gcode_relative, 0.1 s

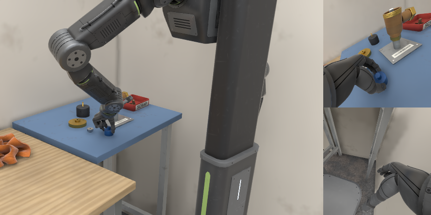R 106 -242 635, -7 36 -93, 98 -15 -13, 81, tips 13 -10 103, 18 89 104, 3 90 105, -11 90 102, -24 88 86. L 336 184 844, 3 -31 -95, -99 -12 1, 31, tips 13 -16 104, 20 -59 105, 5 -60 105, -9 -34 54, -18 -33 49. Base. Camera -701 929 1402, 67 -66 -34, -69 -72 6

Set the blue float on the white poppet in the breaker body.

T2 G91 G1 X-0.3 Y0.6 Z1.3 A0.0 B0.0 C0.0 S15.7
T2 M100 (index) 0.5 1.5 -0.4
T2 M100 (middle) 0.0 0.9 -0.2
T2 M100 (little) 0.5 -0.5 -1.0
